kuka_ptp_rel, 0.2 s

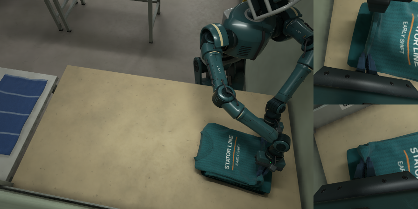R joints 87 17 -94 49 -116 75 72, 694 -218 912, 38 -27 -88, -58 -81 0, 7. L joints 119 -19 -143 73 -69 30 47, 561 -115 912, 49 -17 -85, -57 -80 -17, 6. Torso joints 365. Base. Camera 708 -744 1934, -45 16 -88, 32 95 1

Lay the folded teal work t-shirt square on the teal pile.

R: PTP_REL {A1 -0.24, A2 -2.17, A3 -0.06, A4 -3.05, A5 -0.09, A6 -0.46, A7 -0.73}
R: GRIP(0.0)
L: PTP_REL {A1 -0.30, A2 0.27, A3 -0.53, A4 0.12, A5 -1.84, A6 0.14, A7 0.70}
L: GRIP(0.0)
